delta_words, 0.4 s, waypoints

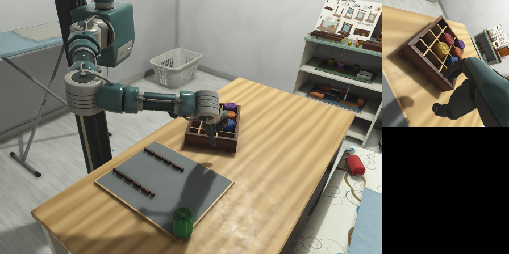R 100 582 803, 24 97 4, 13 -7 99, 57, tips 16 13 124, 21 86 125, 4 85 126, -10 40 66, -21 39 59. Base. Camera 689, 2 56 83, 100 -4 0

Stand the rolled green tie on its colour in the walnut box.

R left 52 near 152 tipnear 2 cw 24 tipright 1 open 1t500500500m500500500r500500500l500500500 B500500500
